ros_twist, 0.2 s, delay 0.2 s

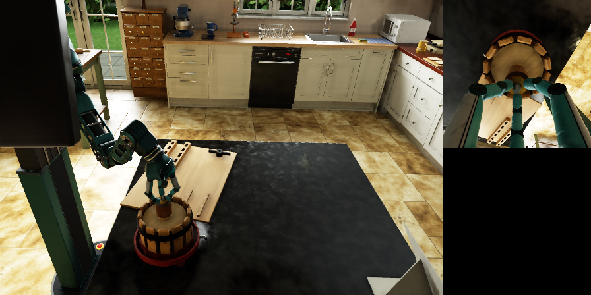R 516 -347 246, 0 0 -100, -99 15 0, 23, tips 0 -18 152, 19 11 152, -18 10 152. Base. Camera 754 -1160 952, -5 85 -53, 100 7 2

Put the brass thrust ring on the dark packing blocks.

twist: {linear: {x: 0.000, y: 0.000, z: -0.005}, angular: {x: 0.00, y: 0.00, z: 0.00}}
gripper: {position: 0.009}
thumb: {thumb_x: 0.000, thumb_y: -0.015, thumb_z: 0.010}
index: {index_x: 0.015, index_y: 0.010, index_z: 0.015}
middle: {middle_x: -0.020, middle_y: 0.010, middle_z: 0.015}
cmd_vel: {linear: {x: 0.000, y: 0.000}, angular: {z: 0.00}}
